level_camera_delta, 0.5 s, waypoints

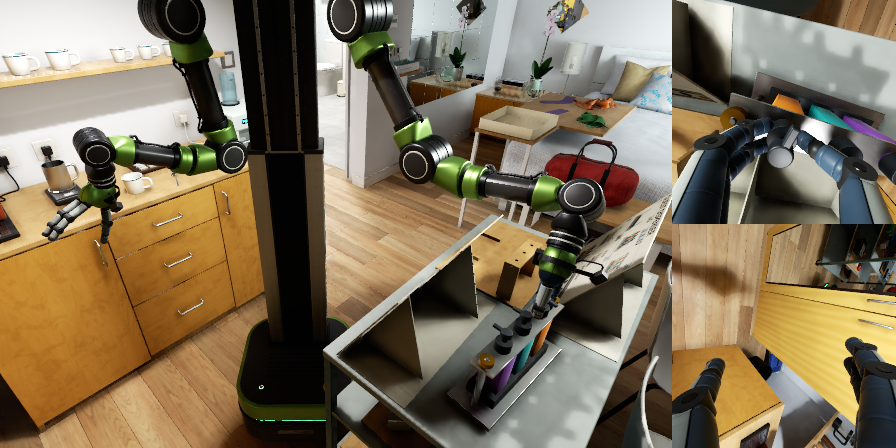R -645 546 823, -45 77 -46, -29 -61 -74, 126, tips 0 -75 146, 12 74 147, -12 74 147. L 429 587 610, 2 100 2, -61 2 -79, 22, tips 0 20 144, 12 -20 146, -12 -19 146. Base. Camera 744, 0 53 85, 100 0 0

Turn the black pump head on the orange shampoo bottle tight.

R500500500i500500500m500500500 L499499499499484501509t500504500i500496500m500496500 B500500500
